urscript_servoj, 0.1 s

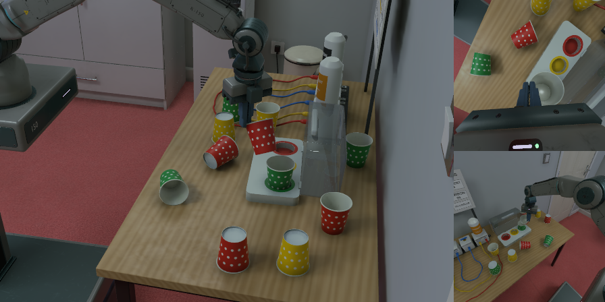R joints 4 54 1 63 4 65 48, 711 -24 197, -3 8 -100, 80 60 2, 2. Torso joints 550. Base. Camera 857 -1207 856, -13 84 -53, 99 17 2
servoj([0.0716, 0.9399, 0.0205, 1.0995, 0.0634, 1.1363, 0.8350])
rq_move(250)
set_torso([0.550])
set_base([0.000, 0.000, 0.0000])

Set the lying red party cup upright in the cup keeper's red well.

servoj([0.0616, 1.0065, 0.0416, 0.9658, 0.1503, 1.2499, 0.9627])
rq_move(255)
